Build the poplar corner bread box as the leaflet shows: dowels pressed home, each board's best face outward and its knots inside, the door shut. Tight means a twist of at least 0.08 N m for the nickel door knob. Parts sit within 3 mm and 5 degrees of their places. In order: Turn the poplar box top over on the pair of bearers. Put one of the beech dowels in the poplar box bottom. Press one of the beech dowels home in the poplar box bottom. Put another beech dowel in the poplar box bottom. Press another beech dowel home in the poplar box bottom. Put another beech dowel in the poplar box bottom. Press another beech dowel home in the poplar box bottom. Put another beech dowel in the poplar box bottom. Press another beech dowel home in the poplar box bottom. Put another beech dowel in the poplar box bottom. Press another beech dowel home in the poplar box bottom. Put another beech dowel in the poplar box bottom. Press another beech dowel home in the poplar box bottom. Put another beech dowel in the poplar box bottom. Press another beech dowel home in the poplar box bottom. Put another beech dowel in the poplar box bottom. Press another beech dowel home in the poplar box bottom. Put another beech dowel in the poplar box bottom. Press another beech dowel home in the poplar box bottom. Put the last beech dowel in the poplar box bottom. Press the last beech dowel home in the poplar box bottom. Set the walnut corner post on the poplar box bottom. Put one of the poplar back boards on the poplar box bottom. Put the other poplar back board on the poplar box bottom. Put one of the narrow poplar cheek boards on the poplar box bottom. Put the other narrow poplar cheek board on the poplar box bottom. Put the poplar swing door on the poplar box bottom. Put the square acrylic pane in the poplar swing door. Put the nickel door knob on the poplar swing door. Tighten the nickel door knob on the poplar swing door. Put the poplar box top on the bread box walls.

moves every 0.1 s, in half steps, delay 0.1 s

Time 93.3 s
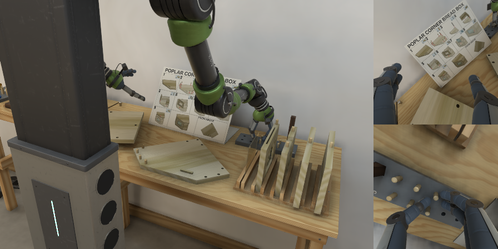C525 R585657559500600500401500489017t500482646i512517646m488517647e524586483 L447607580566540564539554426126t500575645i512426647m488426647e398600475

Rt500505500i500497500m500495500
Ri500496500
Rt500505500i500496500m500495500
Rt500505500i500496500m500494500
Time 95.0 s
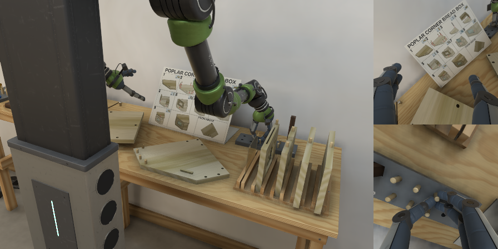C525 R585657559500600500401500489000t500492645i512512646m488504645e524586483 L447607580566540564539554426126t500575645i512426647m488426647e398600475

R497468499
R487456498500498500500
R468450498500494500500
R434456499498484501500
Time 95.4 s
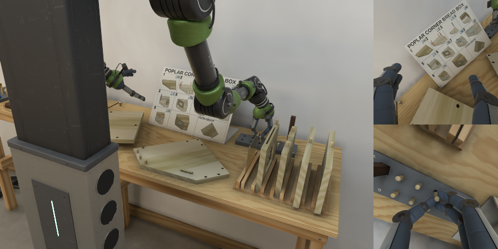C525 R584653559500600500401500488000t500492645i512512646m488504645e523586482 L447607580566540564539554426126t500575645i512426647m488426647e398600475

R398466498498476501500
R367480498498468501500
R349490498500464500500
R341498499500462500500
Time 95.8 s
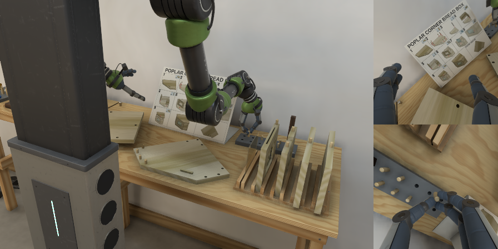C525 R568648559500600499403500476000t500492645i512512646m488504645e517591477 L447607580566540564539554426126t500575645i512426647m488426647e398600475

R339500499500460500500
R337502498500460500500
R339502497500460500500
R337502498501460502500
